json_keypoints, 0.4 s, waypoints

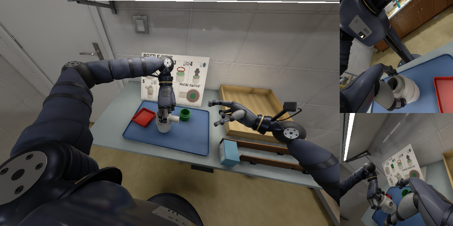R 473 21 203, -41 88 -25, 91 43 0, 92, tips 15 -7 125, 24 100 125, 6 100 125, -10 40 66, -21 39 60. L 433 235 125, 0 0 -100, 88 48 0, 64, tips 15 -8 124, 24 -87 126, 6 -87 125, -10 -41 57, -22 -41 52. Camera 121 37 534, 60 31 -74, 46 -89 0
{"right": {"points": [522.1, -84.1, 232.2, 421.9, -2.6, 202.6, 523.4, 45.1, 202.8], "thumb": [15.0, -6.9, 124.6], "index": [23.7, 100.2, 125.5], "middle": [6.2, 100.2, 125.4], "ring": [-9.8, 39.9, 66.4], "little": [-20.7, 39.0, 59.6]}, "left": {"points": [432.7, 234.8, 245.5, 469.3, 255.1, 125.5, 396.0, 214.7, 125.5], "thumb": [15.2, -8.4, 124.5], "index": [23.7, -87.3, 125.5], "middle": [5.7, -87.0, 125.4], "ring": [-9.7, -40.8, 57.3], "little": [-21.5, -40.8, 52.1]}}

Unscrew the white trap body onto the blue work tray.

{"right": {"points": [521.8, -84.2, 232.4, 421.6, -2.7, 202.8, 523.1, 45.0, 203.1], "thumb": [15.0, -6.3, 124.1], "index": [23.6, 99.9, 125.4], "middle": [6.1, 100.9, 125.8], "ring": [-10.0, 40.8, 66.0], "little": [-20.6, 39.1, 59.5]}, "left": {"points": [433.0, 198.6, 299.1, 464.6, 212.4, 179.1, 401.5, 184.6, 179.1], "thumb": [17.7, -42.9, 118.5], "index": [22.0, -68.5, 124.0], "middle": [5.8, -70.4, 122.4], "ring": [-10.6, -42.0, 55.9], "little": [-21.6, -41.8, 50.9]}}
